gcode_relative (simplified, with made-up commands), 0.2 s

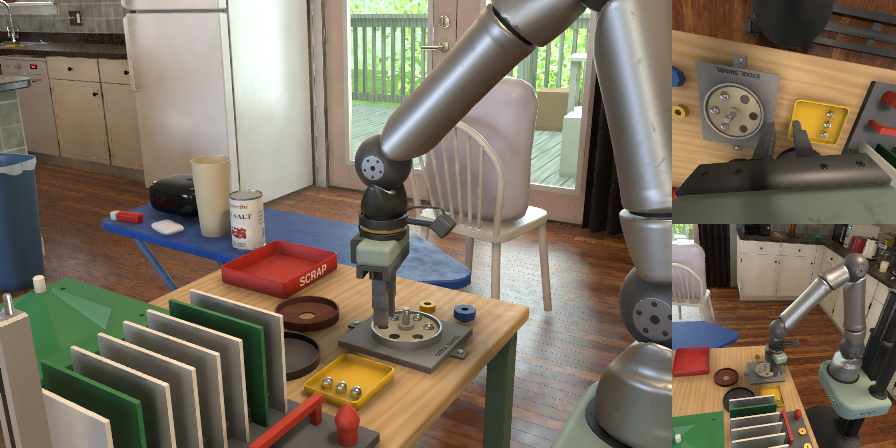R 410 24 92, 0 -1 -100, -25 97 0, 24. Base. Camera -58 817 533, 54 -78 -32, -83 -56 -2

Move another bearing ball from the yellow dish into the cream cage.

G91 G1 X5.3 Y43.4 Z-4.6 A0.1 B-0.4 C-6.2 S23.7
